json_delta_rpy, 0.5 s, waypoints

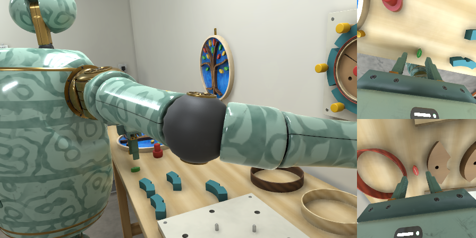R 179 -769 49, 0 0 -100, -93 38 0, 48. L 284 -40 64, 1 0 -100, -47 -88 0, 48. Base. Camera -279 -763 416, 72 64 -26, 65 -76 -8

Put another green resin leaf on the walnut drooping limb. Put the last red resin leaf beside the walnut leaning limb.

{"right": {"position": {"x": 0.2, "y": 0.5, "z": 0.3}}, "left": {"position": {"x": -7.5, "y": -5.0, "z": -16.0}, "rotation": {"roll": -0.2, "pitch": 0.4, "yaw": -1.3}}, "base": {"forward": 0.0, "left": -0.2, "turn_left": 0.0}}
